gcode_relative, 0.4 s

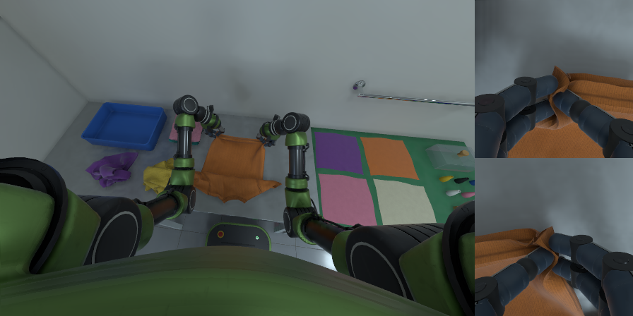R 551 -93 113, 19 2 -98, -21 -98 -6, 0, tips 0 -9 146, 12 4 147, -12 4 147. L 578 157 113, 18 -6 -98, -1 -100 6, 0, tips 0 8 145, 12 -5 147, -12 -5 147. Base. Head 5 62. Camera 98 6 784, 46 4 -88, 9 -100 0

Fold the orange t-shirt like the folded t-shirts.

T1 G91 G1 X-20.2 Y-1.3 Z41.5 A1.3 B-4.5 C-3.6 S0.0
T2 G91 G1 X-26.5 Y0.7 Z41.9 A-2.3 B-4.3 C6.2 S0.3
